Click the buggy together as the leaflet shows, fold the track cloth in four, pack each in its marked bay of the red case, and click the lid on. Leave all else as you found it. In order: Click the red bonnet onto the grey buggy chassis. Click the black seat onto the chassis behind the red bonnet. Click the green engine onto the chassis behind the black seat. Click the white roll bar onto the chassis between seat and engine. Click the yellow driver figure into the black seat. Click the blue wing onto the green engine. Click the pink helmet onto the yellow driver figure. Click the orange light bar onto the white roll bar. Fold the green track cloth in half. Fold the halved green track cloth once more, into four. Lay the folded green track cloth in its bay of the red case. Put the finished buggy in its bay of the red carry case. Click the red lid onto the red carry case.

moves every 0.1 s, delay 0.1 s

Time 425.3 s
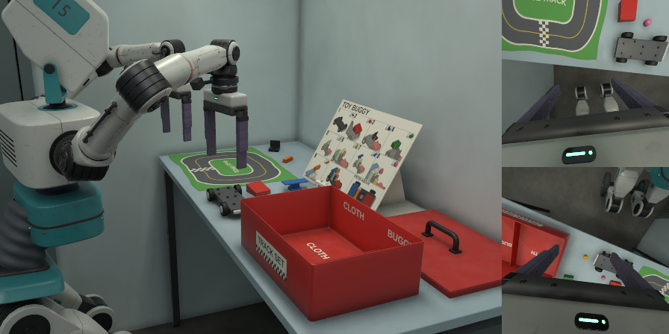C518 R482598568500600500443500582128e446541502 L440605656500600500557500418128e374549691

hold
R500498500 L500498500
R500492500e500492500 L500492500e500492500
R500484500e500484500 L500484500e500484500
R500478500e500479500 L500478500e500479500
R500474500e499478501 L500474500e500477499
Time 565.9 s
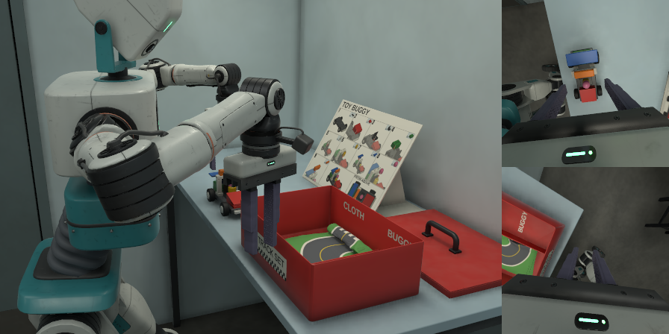C518 R501606460500600500425500434036e460552399 L483619620500600500593500537094e423558666

L500500500
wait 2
L501504500
L501511500
L501520500
L501528500
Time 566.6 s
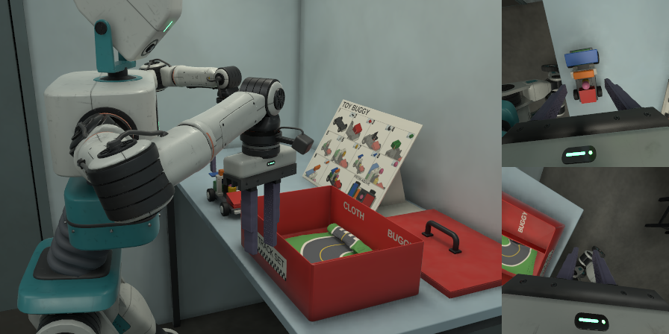C518 R501606460500600500425500434036e460552399 L483623620500600500593500537094e423559666

L500534500e502504499
L500536500501500500500
L500534500
L500531500
L500521500
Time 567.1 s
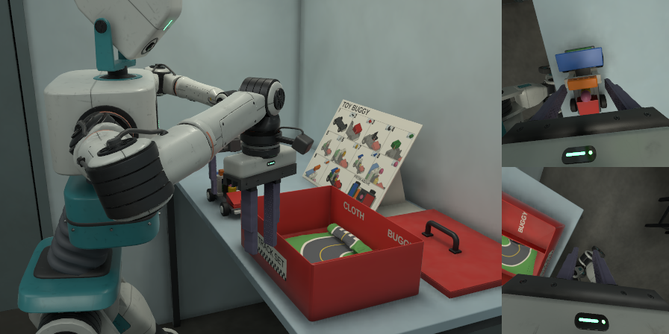C518 R501606460500600500425500434036e460552399 L483641620500600501593500537094e425563666

L500512500499499500460
L500506500500499500460
L500502500500500500460
L500500499500501500460
L501500500500500500490
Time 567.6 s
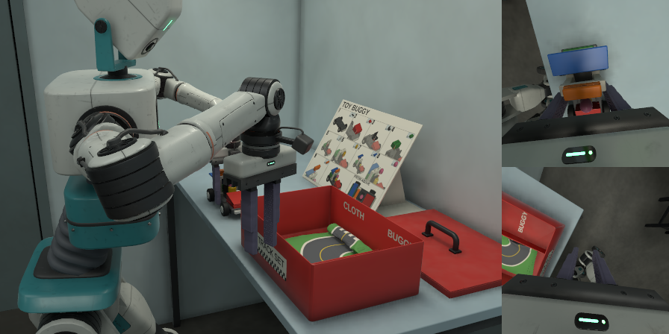C518 R501606460500600500425500434036e460552399 L483647619500600500593500538071e426564666

L501500500500500500490
L500500500500500499490
L500500500
hold
hold
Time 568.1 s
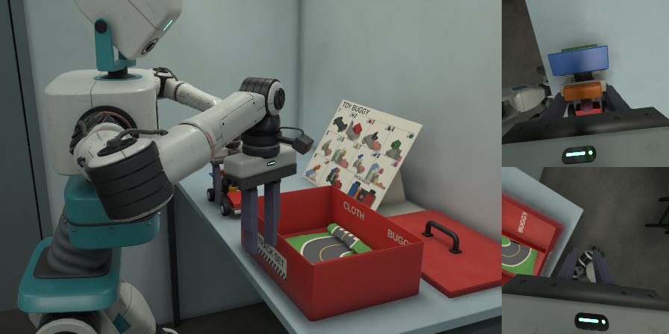C518 R501606460500600500425500434036e460552399 L483646619500600500593500538071e426564666

hold
L500494500
L500486500
L500473500500500500500
R500500499 L501460500
L501452500500502500500
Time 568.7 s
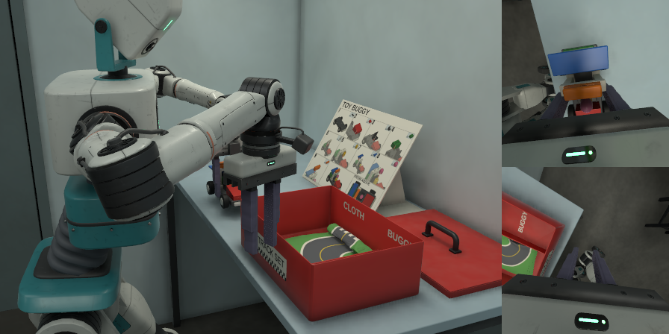C518 R501606460500600500425500433036e460552399 L483636620500600500593500538071e424562666

L500449500500505500500
L500449499500511500500
L503450497500517501500e508484498
L513457488500521501500
L524467479500523500500
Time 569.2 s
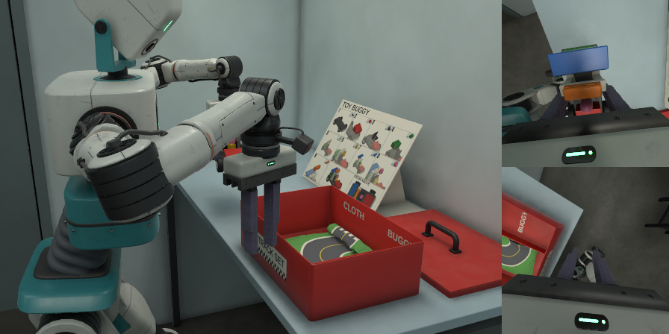C518 R501606460500600500425500434036e460553399 L485609617500600500599500514071e428554665

L532482471500525500500
L536493466500526499500
L537498465500525499500
L537499466500523499500e543493475
L535500468500519499500e538493474
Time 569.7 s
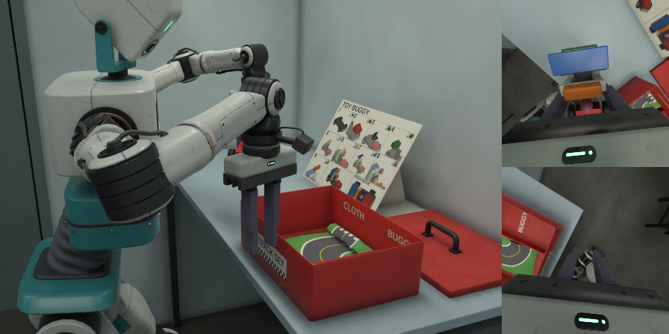C518 R501606460500600500425500434036e460552399 L504604599499600500594501467071e453549653

L531499472500515499500e531495476
L522499480499510499500e522499482
L513499488499505499500e512498489
L506499495
hold
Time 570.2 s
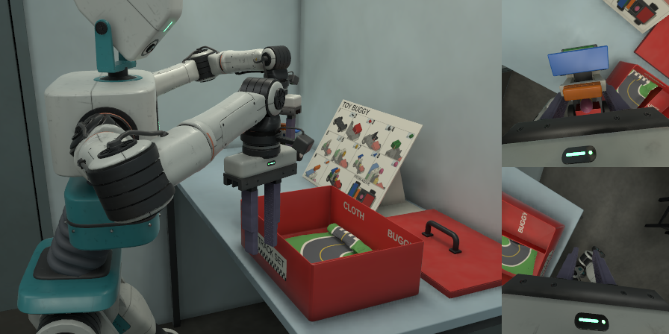C518 R501606460500600500425500433036e460553399 L514605589500600500587500451071e464547644

hold
hold
L500499500 B499500496
B495500484
B490500467
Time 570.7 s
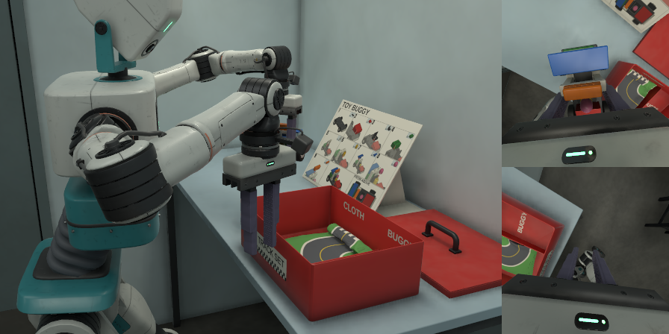C518 R499606458500600500424500435036e457553398 L515605587500600499586500450071e465547643

R498500499 L499498498 B486501452
B483501441
R499500499 B482501436
B481501435
B483501440
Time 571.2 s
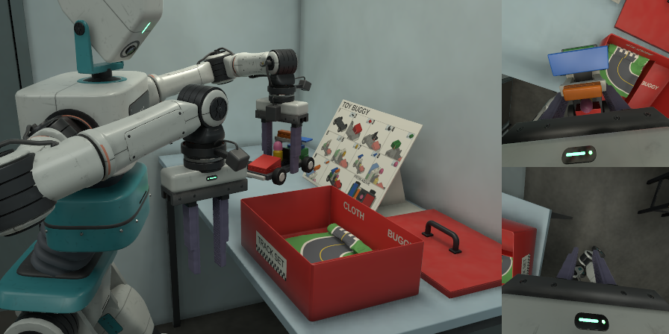C518 R472606439500600500412500453036e417553390 L516605562500600500573500432071e480547627

L500499500 B486501450
B490500464
R501500501 B494500480
R501500501 L500499501 B502500490
L500499502 B514500484
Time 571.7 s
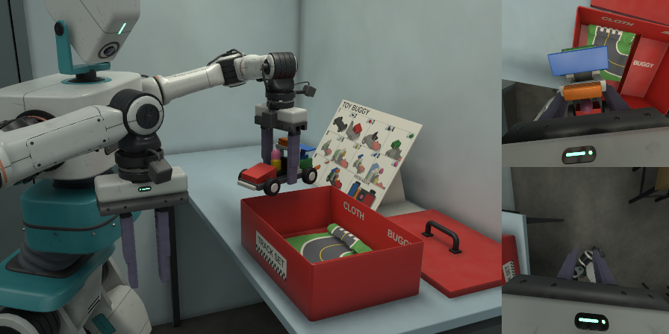C518 R456606432500600500407500464036e396553389 L515604548500600500564500424071e488547617

B528499468
L502500498 B541498451
B549498440
R500501499 B552497436
B549497439
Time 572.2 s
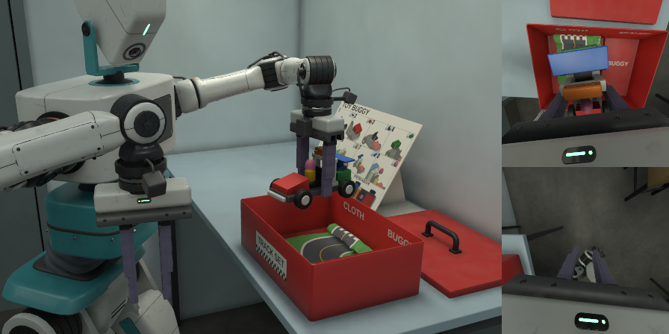C518 R459606417500600500402500482036e392553385 L539605519500600499549500413071e524547593

L499498499 B543498447
B532499459
B519499475
R499499501 L499498502
R500499501 L499498503
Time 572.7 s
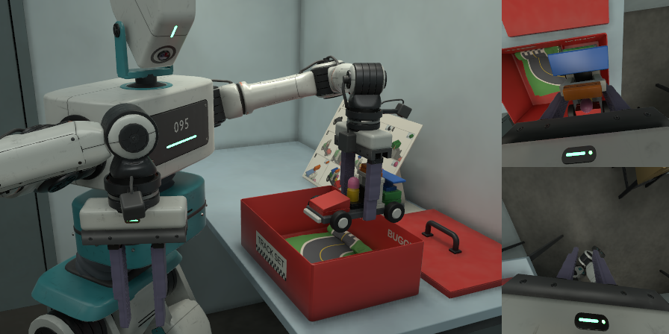C518 R459606405500600500400500495036e388553383 L551605496499600500537500407071e546547571

hold
L500499500
hold
hold
hold
